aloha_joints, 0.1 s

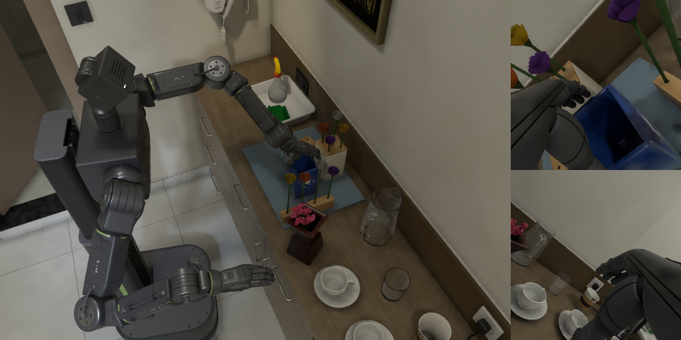R joints -33 38 54 133 71 -53 -9, 389 -429 295, 53 5 -85, 84 8 53, 81, tips 13 -10 103, 18 89 104, 3 90 105, -11 90 102, -24 88 86. L joints 96 13 -124 75 62 -53 91, 643 64 154, 0 0 -100, -98 -18 0, 81, tips 13 22 97, 18 -100 97, 3 -101 99, -11 -101 95, -24 -98 78. Torso joints 748. Base. Camera 347 -972 1394, 7 64 -76, 99 -16 -4
[1.676, 0.229, -2.167, 1.303, 1.082, -0.920, 1.588, 1.00, 0.013, 0.022, 0.097, 0.018, -0.100, 0.097, 0.003, -0.101, 0.099, -0.011, -0.101, 0.095, -0.024, -0.098, 0.078, -0.584, 0.665, 0.950, 2.328, 1.235, -0.923, -0.150, 1.00, 0.013, -0.010, 0.103, 0.018, 0.089, 0.104, 0.003, 0.090, 0.105, -0.011, 0.090, 0.102, -0.024, 0.088, 0.086, 0.748, 0.000, 0.000, 0.000]

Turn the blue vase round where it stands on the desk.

[1.671, 0.228, -2.168, 1.303, 1.075, -0.918, 1.594, 1.00, 0.013, 0.021, 0.098, 0.018, -0.099, 0.098, 0.003, -0.099, 0.100, -0.011, -0.100, 0.096, -0.024, -0.097, 0.079, -0.584, 0.664, 0.950, 2.328, 1.235, -0.922, -0.151, 1.00, 0.013, -0.010, 0.103, 0.018, 0.089, 0.104, 0.003, 0.090, 0.105, -0.011, 0.090, 0.102, -0.024, 0.088, 0.086, 0.748, 0.000, 0.000, 0.000]
